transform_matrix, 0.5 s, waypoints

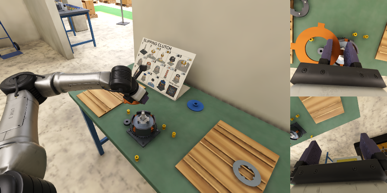R 533 1 436, 0 0 -100, 0 -100 0, 94. L 436 488 193, 54 13 -83, 25 -97 0, 29. Base. Camera 203 72 612, 39 65 -65, 86 -52 0
right matrix: 1.000 0.000 0.000 0.533 0.000 -1.000 0.000 0.001 0.000 0.000 -1.000 0.436; gripper: 0.094
left matrix: 0.805 0.246 0.540 0.436 0.207 -0.969 0.133 0.488 0.556 0.004 -0.831 0.193; gripper: 0.029
base: 0.000 0.000 0.000

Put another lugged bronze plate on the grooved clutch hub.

right matrix: 1.000 0.000 0.000 0.534 0.000 -1.000 0.000 0.001 0.000 0.000 -1.000 0.437
left matrix: 0.797 0.238 0.555 0.435 0.196 -0.971 0.135 0.406 0.571 0.002 -0.821 0.188; gripper: 0.018
